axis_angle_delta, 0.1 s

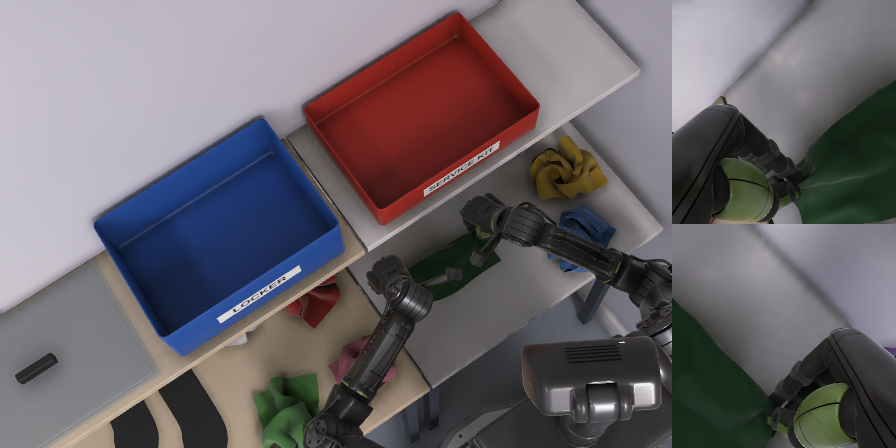R 482 -175 47, -2 -1 -100, 99 13 -2, 0, tips 14 39 124, 19 52 126, 2 48 125, -12 47 122, -28 49 110. L 482 29 47, -3 1 -100, -99 14 3, 0, tips 13 -41 125, 21 -52 126, 4 -48 125, -12 -47 121, -27 -49 109. Base. Camera -57 321 1932, 36 -13 -92, -55 -83 -10

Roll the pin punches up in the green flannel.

right position: 0.2 0.0 0.5; rotation: 0.09 1.00 0.00 1.0; thumb: 0.5 3.1 -1.5; index: 0.1 -1.8 -0.8; middle: 0.3 -0.9 -0.5; ring: 0.0 0.1 0.0; little: 0.0 0.0 0.0
left position: 0.2 0.0 0.5; rotation: -0.18 0.98 0.03 1.1; thumb: 0.6 -3.3 -1.6; index: -0.2 2.1 -0.9; middle: 0.0 0.6 -0.3; ring: 0.0 0.0 0.0; little: 0.0 0.0 0.0
base: 0.0 0.0 0.0
